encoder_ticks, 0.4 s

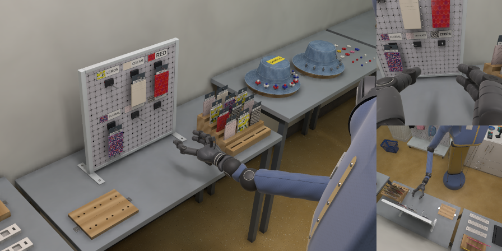R joints -13 29 5 90 24 -4 127, 724 -721 911, 89 -46 -4, -46 -88 -11, 85, tips 0 -54 177, 15 53 178, -15 53 178. Torso joints 914. Base. Camera 221 834 2076, 26 -79 -56, -94 -34 5
1899,2374,2105,3073,2322,1998,3499,85,0,-54,177,15,53,178,-15,53,178,914,0,0,2048

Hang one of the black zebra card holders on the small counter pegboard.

1805,2408,2169,3082,2296,2037,3569,85,0,-55,177,15,52,178,-15,53,178,914,0,0,2048
